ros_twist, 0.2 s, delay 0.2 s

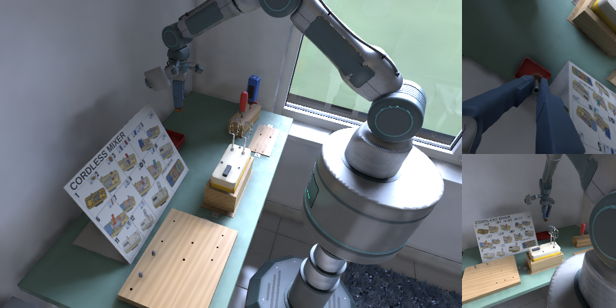R 674 -198 999, -1 1 -100, -18 98 1, 10. Base. Camera 351 767 1661, 8 -75 -66, -97 -20 10

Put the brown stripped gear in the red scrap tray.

twist: {linear: {x: 0.030, y: -0.023, z: -0.018}, angular: {x: 0.05, y: 0.01, z: 1.18}}
gripper: {position: 0.007}
cmd_vel: {linear: {x: 0.000, y: 0.000}, angular: {z: 0.00}}
